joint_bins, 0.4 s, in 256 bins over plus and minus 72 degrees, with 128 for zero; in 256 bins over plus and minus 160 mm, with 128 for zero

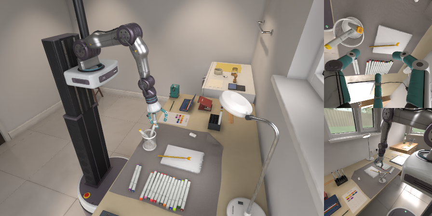R joints 8 66 104 -5 8, 469 -55 202, 26 -4 -97, 93 -26 26, 70, tips 0 -47 123, 33 19 119, -34 20 120. Torso joints 848. Camera 765 -816 795, -29 80 -52, 94 33 -2

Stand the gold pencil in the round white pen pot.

131 140 93 167 51 84 128 137 121 117 122 124 139 122 124 128
